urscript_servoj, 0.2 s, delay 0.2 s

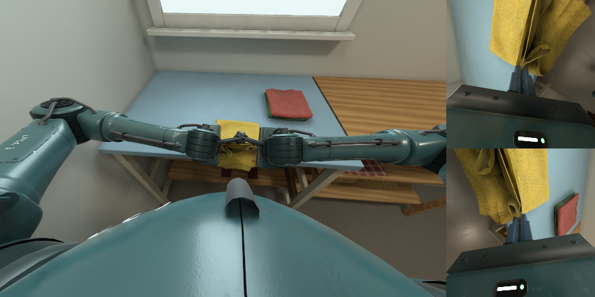R joints 76 37 -96 130 31 -87 8, 431 -88 80, 65 5 -76, 76 -4 64, 4. L joints 75 30 -95 127 32 -92 9, 431 60 77, 64 -3 -76, -76 -3 -64, 3. Torso joints 355. Base. Head 5 52. Camera 104 7 476, 61 5 -79, 9 -100 0
servoj([1.3209, 0.6435, -1.6762, 2.2718, 0.5472, -1.5185, 0.1384]) # right
rq_move(247) # right
servoj([1.3022, 0.5219, -1.6616, 2.2105, 0.5512, -1.5972, 0.1569]) # left
rq_move(247) # left
set_torso([0.355])
set_base([0.000, 0.000, 0.0000])
set_head([0.0884, 0.9066])

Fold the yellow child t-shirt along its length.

servoj([1.2001, 0.6143, -1.8305, 2.3012, 0.1497, -1.5853, 0.2678]) # right
rq_move(255) # right
servoj([1.2042, 0.4858, -1.8305, 2.2370, 0.1838, -1.6647, 0.2911]) # left
rq_move(255) # left
